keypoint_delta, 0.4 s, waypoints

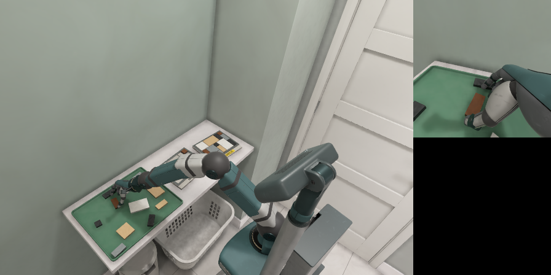R -354 1072 764, -40 86 -30, -60 0 80, 46, tips 15 5 124, 15 89 126, 7 43 74. Base. Camera 1109, 4 65 76, 100 -7 0

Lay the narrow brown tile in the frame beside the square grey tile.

R499519500497499502503499495t500500500i500500500m500500500 B500500500
